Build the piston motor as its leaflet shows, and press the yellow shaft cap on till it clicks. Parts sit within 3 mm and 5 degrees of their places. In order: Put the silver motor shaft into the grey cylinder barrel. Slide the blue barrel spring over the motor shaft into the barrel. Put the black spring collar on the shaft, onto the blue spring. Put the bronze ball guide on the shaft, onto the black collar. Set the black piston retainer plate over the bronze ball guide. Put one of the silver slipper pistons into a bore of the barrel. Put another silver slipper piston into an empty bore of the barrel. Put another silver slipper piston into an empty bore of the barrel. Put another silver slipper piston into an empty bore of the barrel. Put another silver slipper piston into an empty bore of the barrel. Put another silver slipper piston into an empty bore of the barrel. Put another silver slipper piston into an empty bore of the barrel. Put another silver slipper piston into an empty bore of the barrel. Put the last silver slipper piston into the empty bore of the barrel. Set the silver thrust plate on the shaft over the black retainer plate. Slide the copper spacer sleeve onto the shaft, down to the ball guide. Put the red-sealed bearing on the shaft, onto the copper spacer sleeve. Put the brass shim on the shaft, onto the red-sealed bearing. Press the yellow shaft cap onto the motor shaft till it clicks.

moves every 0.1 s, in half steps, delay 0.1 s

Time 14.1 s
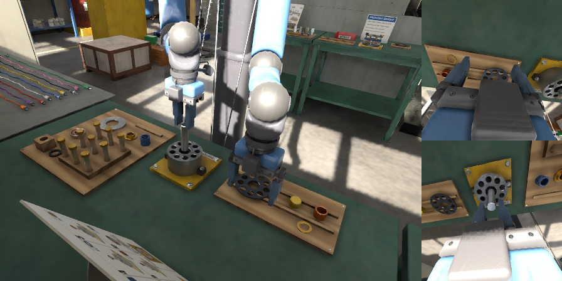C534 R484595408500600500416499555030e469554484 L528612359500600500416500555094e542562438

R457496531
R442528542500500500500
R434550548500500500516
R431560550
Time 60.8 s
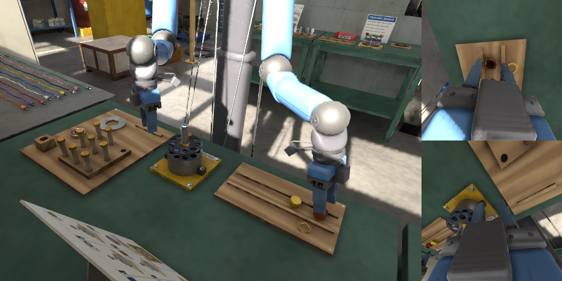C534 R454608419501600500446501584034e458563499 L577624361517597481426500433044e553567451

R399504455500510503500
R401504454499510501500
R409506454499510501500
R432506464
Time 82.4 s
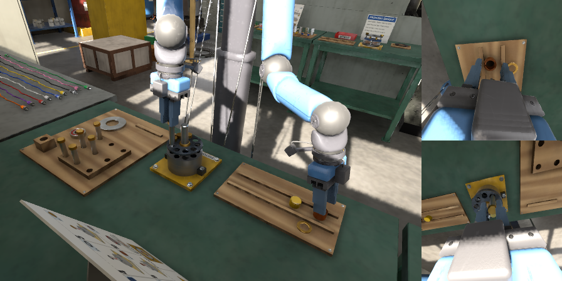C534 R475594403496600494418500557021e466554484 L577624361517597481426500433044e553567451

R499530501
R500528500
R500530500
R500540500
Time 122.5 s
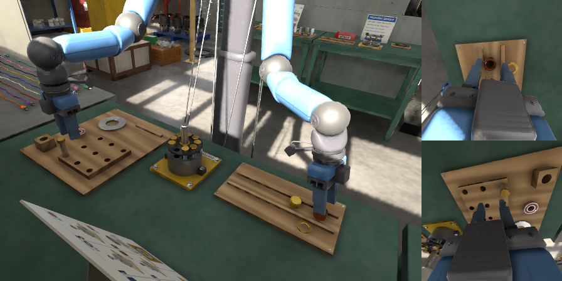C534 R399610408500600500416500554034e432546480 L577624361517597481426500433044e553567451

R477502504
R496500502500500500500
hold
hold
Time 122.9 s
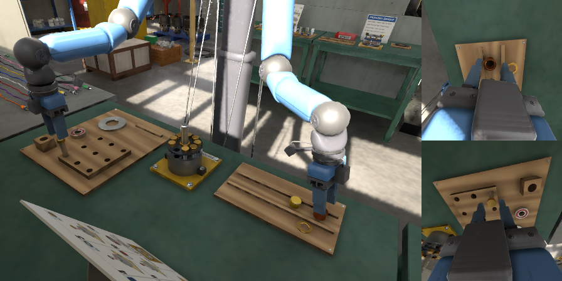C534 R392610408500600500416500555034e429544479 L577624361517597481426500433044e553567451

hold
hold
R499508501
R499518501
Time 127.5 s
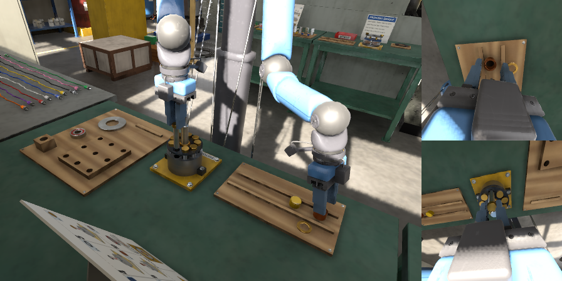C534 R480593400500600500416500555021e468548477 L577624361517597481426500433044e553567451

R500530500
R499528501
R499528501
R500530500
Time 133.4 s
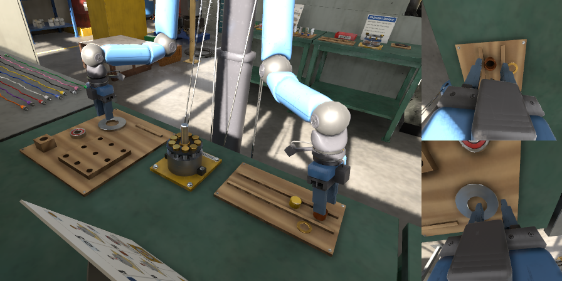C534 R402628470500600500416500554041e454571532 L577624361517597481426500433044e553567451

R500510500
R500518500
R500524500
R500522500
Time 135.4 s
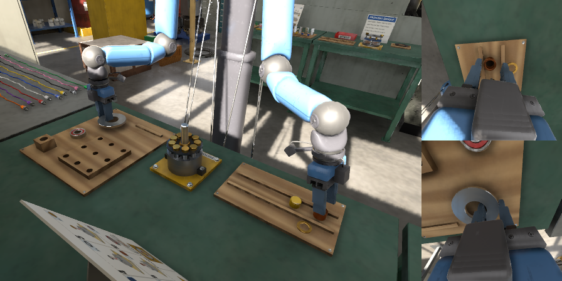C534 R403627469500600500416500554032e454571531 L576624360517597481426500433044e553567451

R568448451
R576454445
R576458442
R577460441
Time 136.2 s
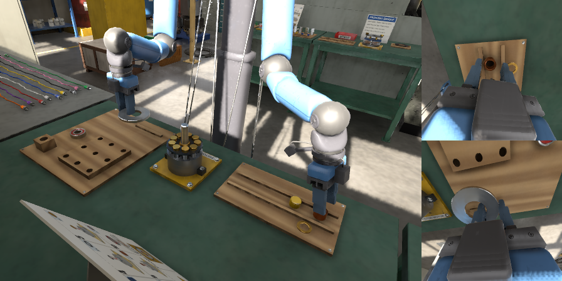C534 R431609448499600500416499554032e454570521 L577624360517597481426500433044e553567451

R577458441493500499500
R577458441490500499500
R577458441491500497500
R577462441493500496500
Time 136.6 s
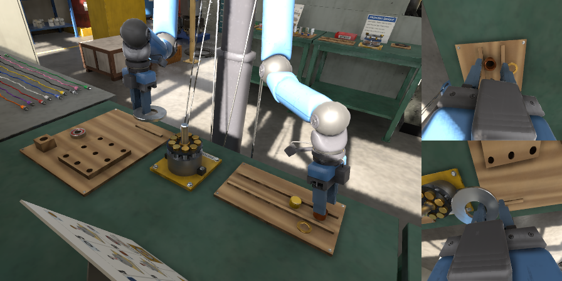C534 R448601435499600497416500555032e457568510 L577624360517597481426500433044e553567451

R579466442
R576476445501500499500
R572488449507500498500
R555496461508500500500
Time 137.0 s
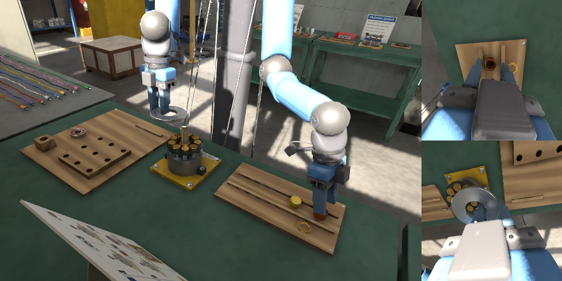C534 R467593420500600495416502555032e462562498 L577624361517597481426500433044e553567451

R535498478506500500500
R514498491
R503498500500500497500
hold
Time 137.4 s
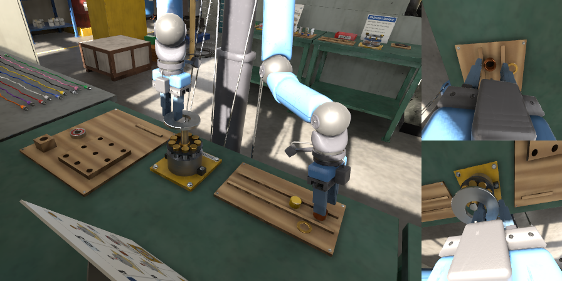C534 R475594414499600500416499555032e465558490 L577624360517597481426500433044e553567451

hold
R501502499
R501508499
R500512500
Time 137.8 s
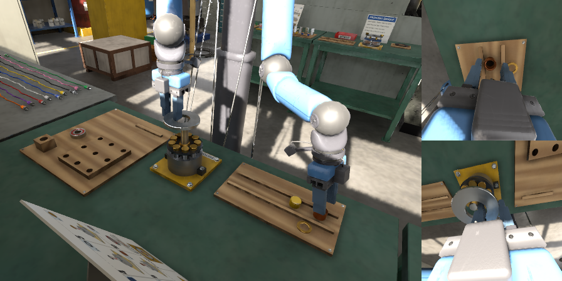C534 R475594414500600500416500555032e465558490 L577624361517597481426500433044e553567451

R500518503
R500528503500500497500
R501536501
R500540500
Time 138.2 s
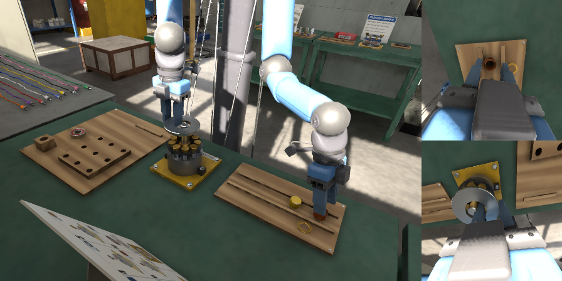C534 R475599414500600501416500555032e465559491 L577624360517597481426500433044e553567451

R500540500
R500530500
R500516500
R501506501
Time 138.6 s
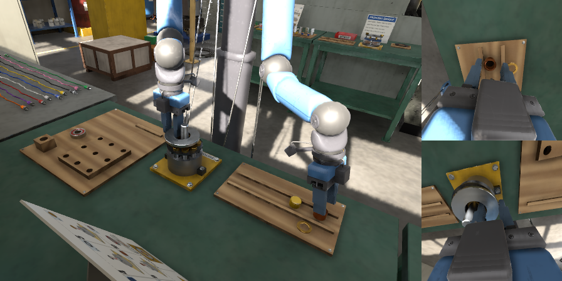C534 R475608414501600501416500555032e465559492 L577624360517597481426500433044e553567451

R500498503
hold
R500496500500500500500
hold
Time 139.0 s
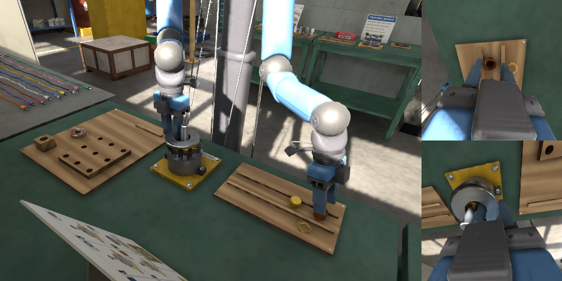C534 R475609414501600500416500555032e465560492 L577624360517597481426500433044e553567451

R500498500500500500510
R501498501500500500505
hold
hold
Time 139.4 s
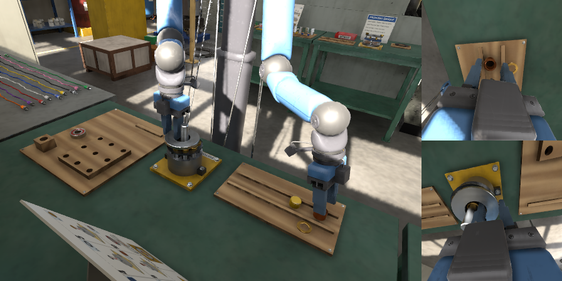C534 R475609414500600501416500555036e465559492 L577624360517597481426500433044e553567451

hold
hold
hold
hold
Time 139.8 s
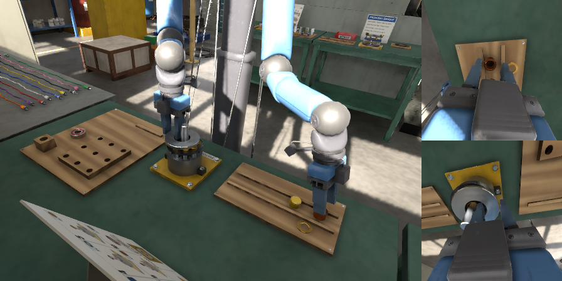C534 R475609414500600501416500555037e465559492 L577624361517597481426500433044e553567451

R499488501
R494476503
R481480512
R464490524
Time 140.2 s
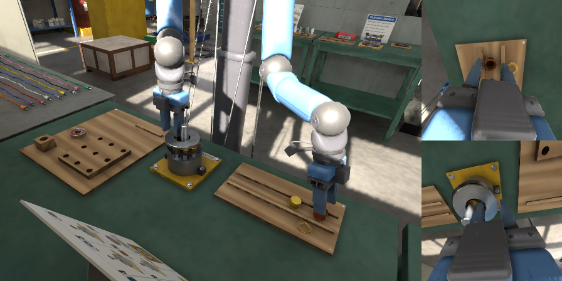C534 R475606414500600500416500555037e465559492 L577624361517597481426500433044e553567451

R453498530
R453504530
R468516519
R490522505
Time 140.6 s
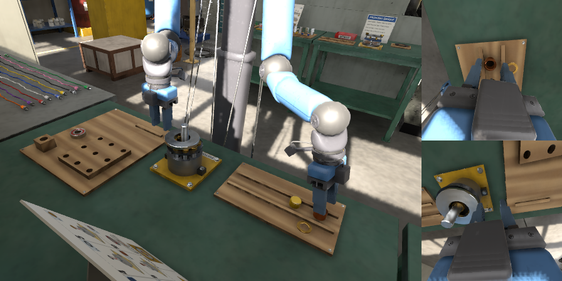C534 R465606420501600501416500555037e461563498 L577624361517597481426500433044e553567451

R506516497
R515506492
R518500489
R514498491
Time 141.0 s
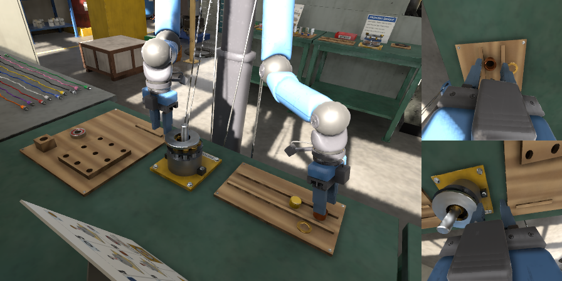C534 R467609419500600501416500555037e461563498 L577624360517597481426500433044e553567451

R510498495
hold
hold
hold
R500486500 L503510500
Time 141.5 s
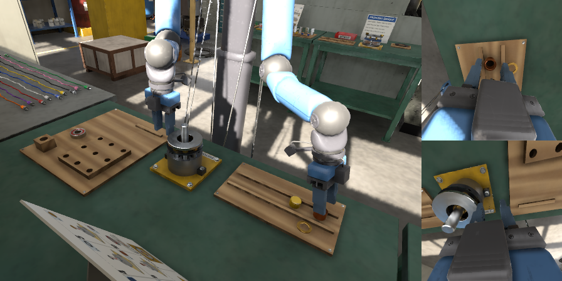C534 R468609419500600501416500555037e462562497 L577624361517597481426500433044e553567451

R496472502 L504520501499502499500
R476474505 L501522501
R452484513 L500520500500500500460
R427500522 L500512500500500500460
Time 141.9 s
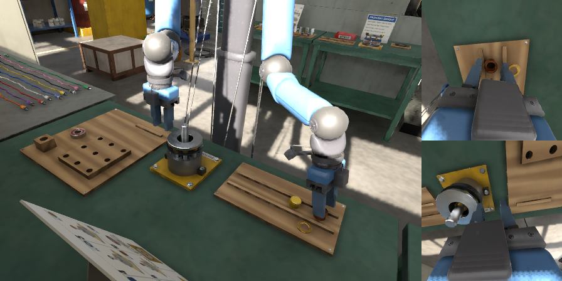C534 R466605419500600501416500555037e461562497 L577627361517596480425500434044e553567451

R410516529500500500527 L499502501500500500460
R403526530 L499498501500500500461
R402526529
R405526529
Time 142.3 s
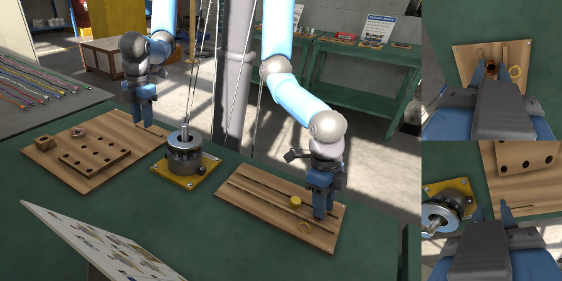C534 R448607425501600500416500555037e455565502 L577629361517597481425500433031e554567451

R406528527
R405528529
R403528527
R405528529
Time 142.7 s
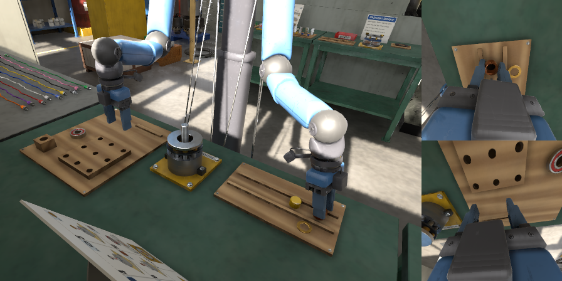C534 R427613431501600501416500555064e449566507 L577629360517597481425500433031e554567451

R405528529499500501500
R405526529
R406526527
R407526526
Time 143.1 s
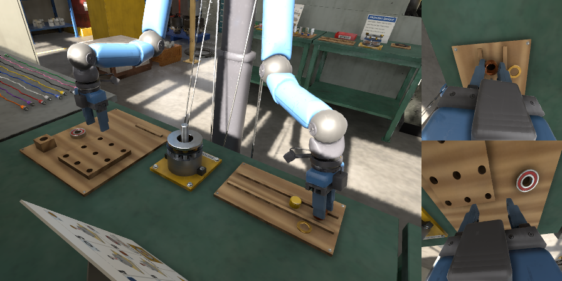C534 R406620438501600500416501555064e443566508 L577629360517597481425500433031e554567451

R415526524
R436522519
R461514513
R483506506
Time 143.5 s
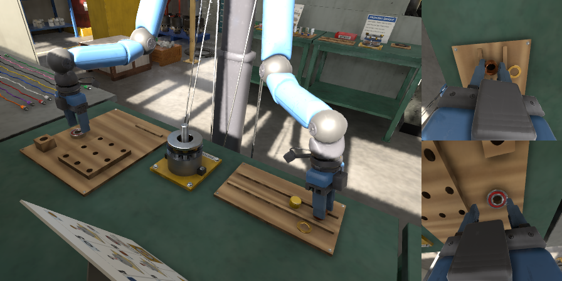C534 R389625443501600500416501555064e436563507 L577629360517597481425500433031e554567451

L501500501
hold
hold
L500484500
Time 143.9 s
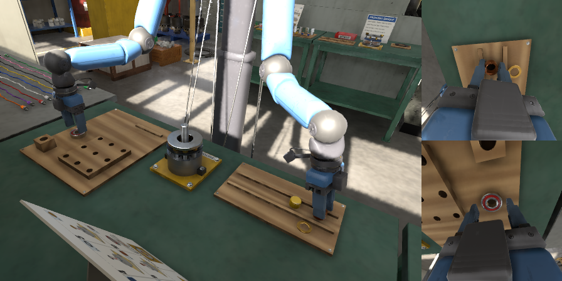C534 R386626444500600500416500555064e435563507 L577629361517597481425500433031e554567451

L496468502
L482456508
L465452517500504500500
L449454526500516500500
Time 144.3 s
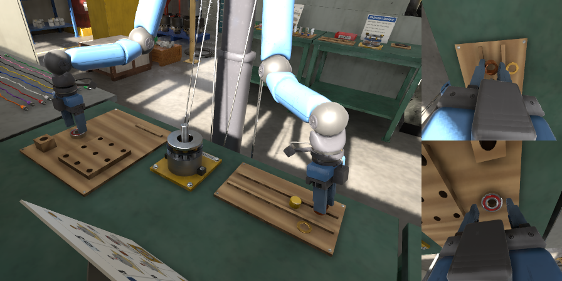C534 R386626444500600500416500555064e435563507 L575623361517597480425500433031e553568452

L432462532500528500500
L419466537500530500500
L412466541500530500500
L409466541501530501500
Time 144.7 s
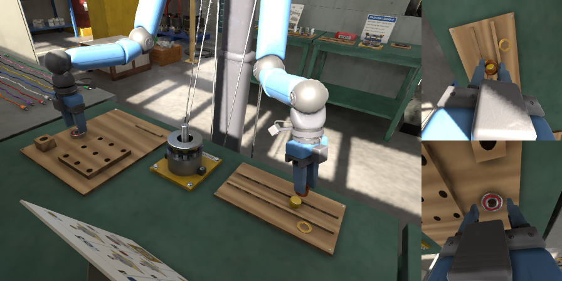C534 R386626444500600500416500555064e435563507 L561614368514596477415500447031e550570460

L409468541501530501500
L409468541501530501500
L410468544501530501500
L408468543500528500500
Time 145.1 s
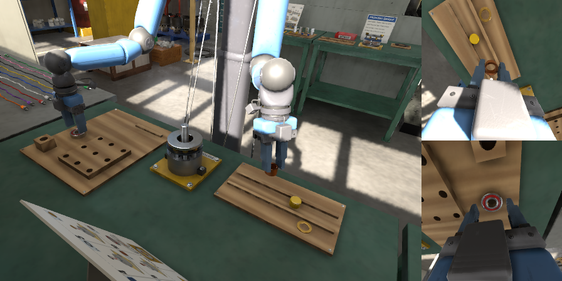C534 R386626444500600500416500555064e435563507 L542607378509596475405500468031e547571469

L408468543500528500500
L408468543501530501500
L408468543501530501500
L408468543501530501500
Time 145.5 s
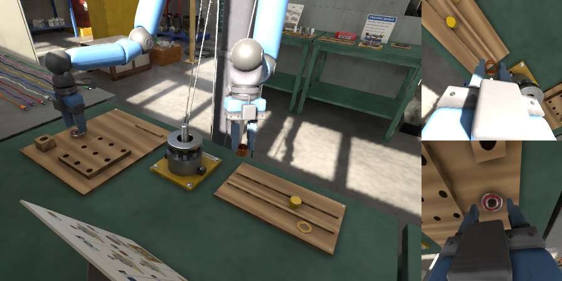C534 R386626444500600500416500555064e435563507 L522600388504596474401501489031e547572473

L408466543501530501500
L409468541501530501500
L411470540499530501500
L416476537499526501500
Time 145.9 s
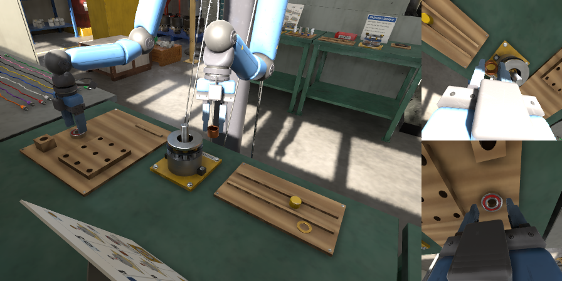C534 R386626444500600500416500555064e435563507 L502592398498597474401501512031e544571472

L425482534501522501500
L443492526501518501500
L462502517501512501500
L482504508
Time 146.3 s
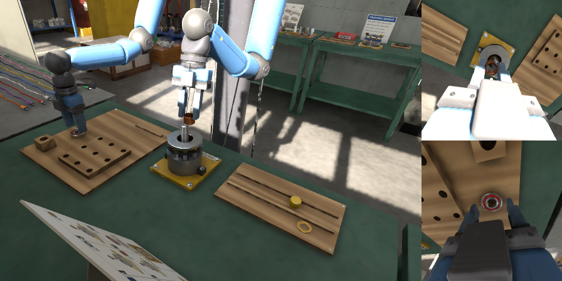C534 R386626444500600500416500555064e435563507 L486589405493596475404500529031e540571470

L496500502500502500500
hold
hold
L500500500
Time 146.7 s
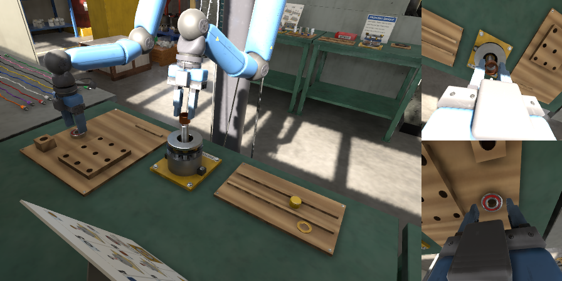C534 R386626444500600500416500555064e435563507 L484589406492597475405500531031e540571469

hold
hold
L500500500
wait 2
L500504500
L500510500503500500500
L500516500
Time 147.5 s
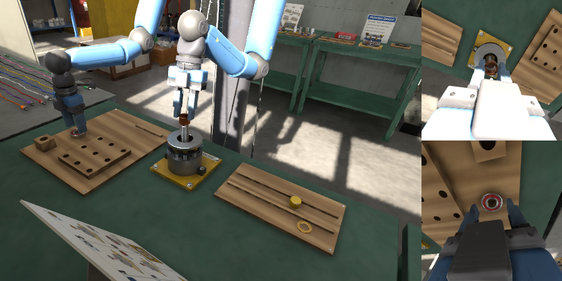C534 R386626444500600500416500555064e435563507 L484590406492597476405500531031e540571470

L500522500
L500534503
L500542503
L500548500
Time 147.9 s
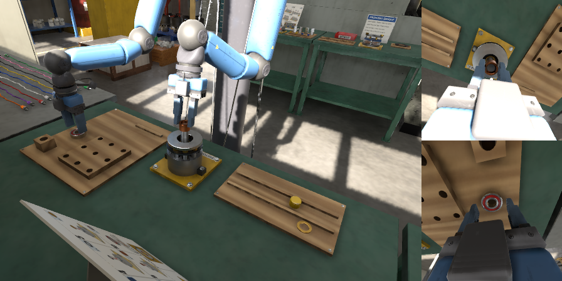C534 R386626444500600500416500555064e435563507 L484597406492597477405500531031e541571471

L500548500
L500536500
L500522500
hold
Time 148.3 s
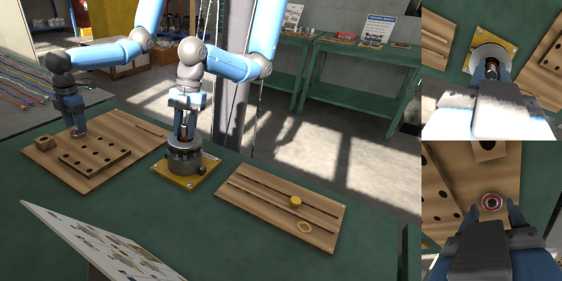C534 R386626444500600500416500555064e435563507 L484606406492597477405500531031e544571473

hold
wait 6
L500498500500500500510
hold
hold
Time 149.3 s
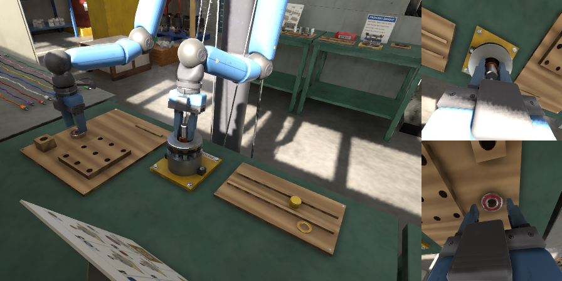C534 R386626444500600500416500555064e435563507 L484606406492597477405500531031e544571473

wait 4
L501500501
hold
hold
hold
R500510500 L500484500
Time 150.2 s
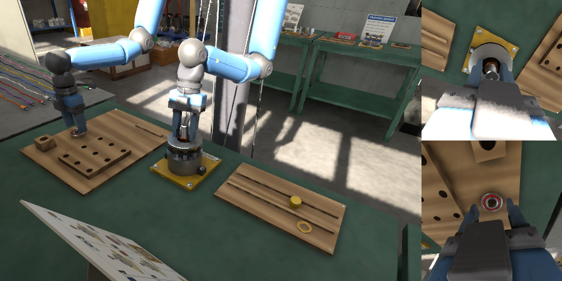C534 R386626444500600500416500555064e435563507 L484606406492597477405500531041e544571474

R500522500 L499468499
R500526500 L495464487501500499500
R500524500500500500460 L492470476501502499500
R501514501500500500460 L499484463501502499500
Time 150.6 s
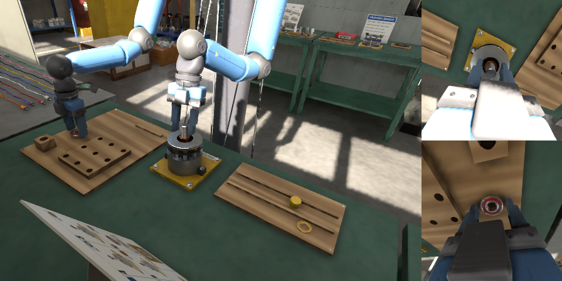C534 R386631444500600500416500555064e435563507 L484600404493597477405500532041e542571471

R500504500500500500460 L510498454503502500500
L533514444504504498500
L554524436506508497507
R501500501500500500460 L571530435506508497500
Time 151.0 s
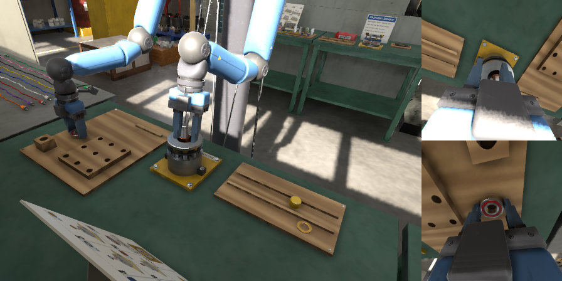C534 R386632444500600500416500555052e435563507 L488601393493598480406500535041e538570466

R501500501500500500490 L581530439506508497500
R501500501500500500490 L586532446507508496500
R501500501500500500490 L587532447506506497500
L590532450506506497500
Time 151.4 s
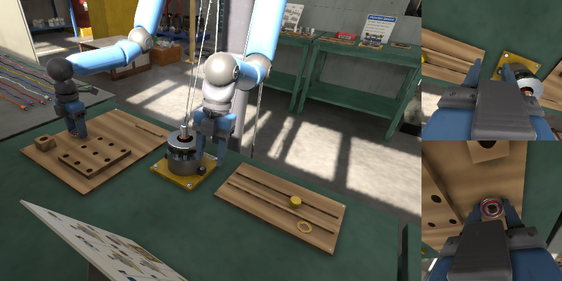C534 R386632444500600500416500555051e435563507 L505608380494599486409500540048e540569460

L590532453506508497500
L592530454506508497500
L592530457505508494500
L592530457505508494500
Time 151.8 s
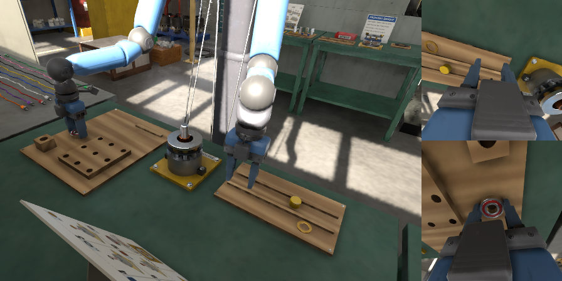C534 R386632444500600500416500555051e435563507 L525615369495599491411500546048e543568453

L593532459507506496500
L595532460506506497500
L593530461506508497500
L591530462507508496500
